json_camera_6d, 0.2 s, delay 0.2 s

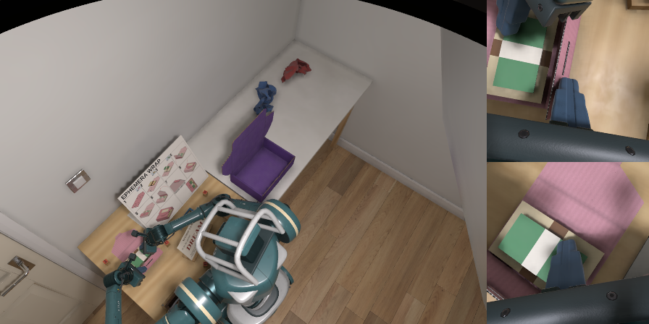R -478 404 1636, -56 46 69, -13 -87 47, 0. L -449 485 1560, 29 10 95, 79 53 -30, 0. Base. Camera 2461, 2 -50 -86
{"right": {"position": [-0.478, 0.404, 1.636], "rotation": [-0.818, -0.175, -0.549, -0.130, -0.872, 0.473], "gripper": 0.000}, "left": {"position": [-0.449, 0.485, 1.560], "rotation": [0.538, -0.840, -0.074, 0.792, 0.534, -0.298], "gripper": 0.000}, "base": [0.000, 0.000, 0.000]}

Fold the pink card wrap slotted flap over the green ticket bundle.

{"right": {"position": [-0.477, 0.408, 1.646], "rotation": [-0.828, -0.168, -0.536, -0.129, -0.871, 0.473], "gripper": 0.000}, "left": {"position": [-0.471, 0.472, 1.569], "rotation": [0.538, -0.840, -0.076, 0.792, 0.534, -0.297], "gripper": 0.001}, "base": [0.000, 0.000, 0.000]}
